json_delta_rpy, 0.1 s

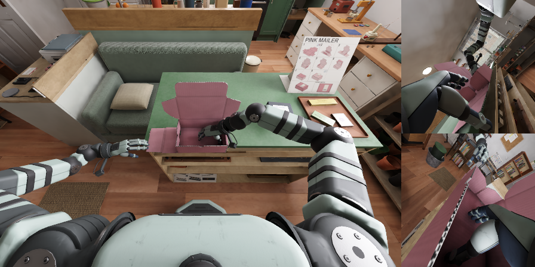R 450 -45 863, 2 3 -100, 21 98 3, 81, tips 13 -10 103, 18 89 104, 3 89 105, -11 90 102. L 377 269 888, 16 -69 -70, -15 68 -71, 81, tips 13 10 103, 18 -89 104, 3 -90 105, -10 -90 102. Base. Head 0 57. Camera 118 0 1443, 54 0 -84, 0 -100 0

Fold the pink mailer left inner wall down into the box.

{"left": {"position": {"x": -4.8, "y": 0.6, "z": -2.8}, "rotation": {"roll": -2.5, "pitch": -0.7, "yaw": -0.2}}}
